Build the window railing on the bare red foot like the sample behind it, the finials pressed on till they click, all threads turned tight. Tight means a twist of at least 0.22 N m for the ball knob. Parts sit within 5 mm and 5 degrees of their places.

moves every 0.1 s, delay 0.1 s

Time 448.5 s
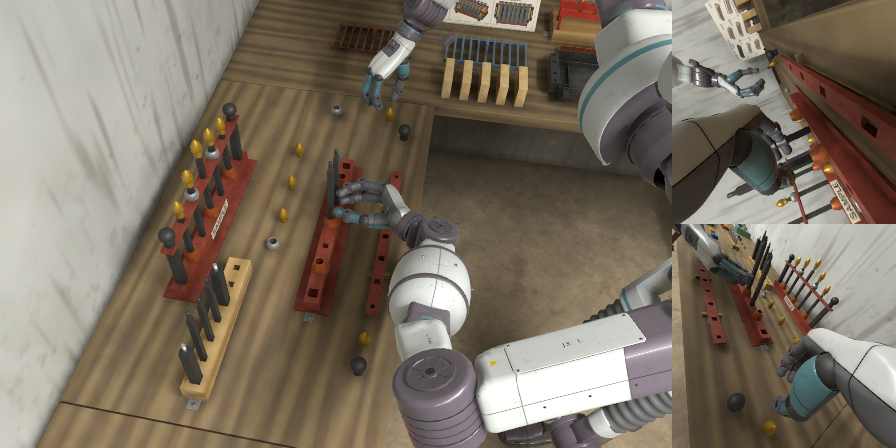C551 R531765573501600500414501449034t521531653i533585655m509585655e619623572 L504764480404519522478500403025t521465654i534420654m509419655e534709337

L492498464500499500500e510503462
L475496456e509491457
L463498454e510486457
L453497456500499500500e510485461
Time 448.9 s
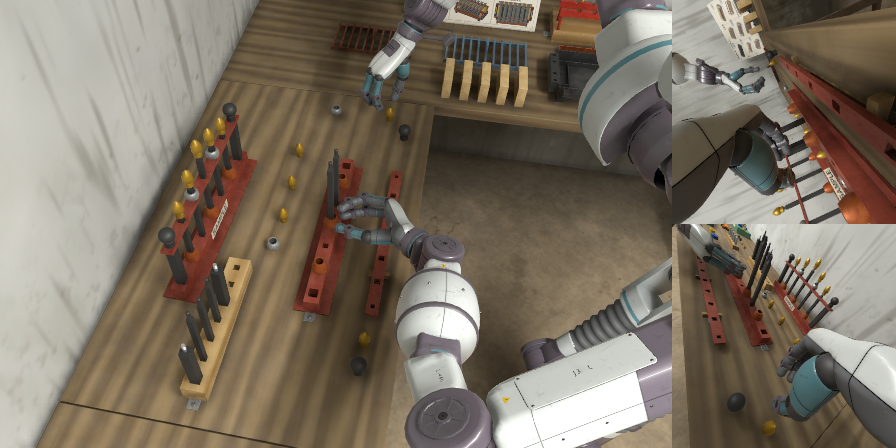C551 R531765573501600500414501449034t521531653i533585655m509585655e619623572 L499764465404519521479500402025t521465654i534420654m509419655e538707320

L448497460e510487468
L447499462e510492472
L447498461500499500500e511495474
L449502459e512501476
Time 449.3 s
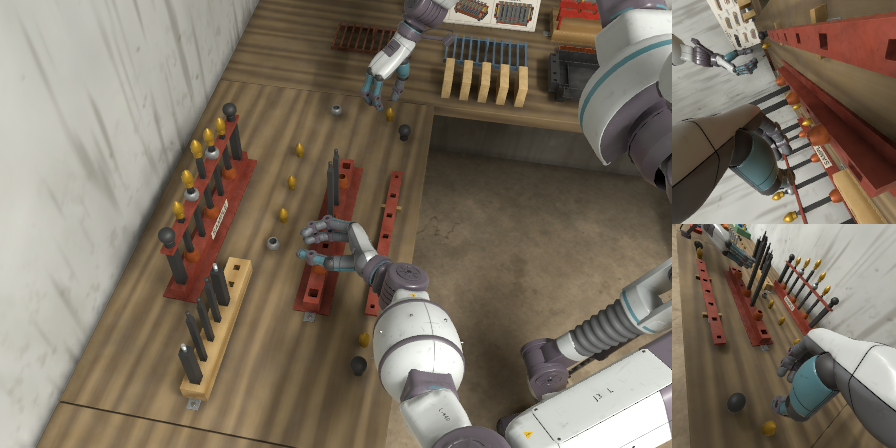C551 R531765573500600500414501449034t521531653i533585655m509585655e619623572 L477763448404519520479500402025t521465654i534420654m509419655e543703307

L450504458500499500500
L452506462
L456506470
L462504483e504513501
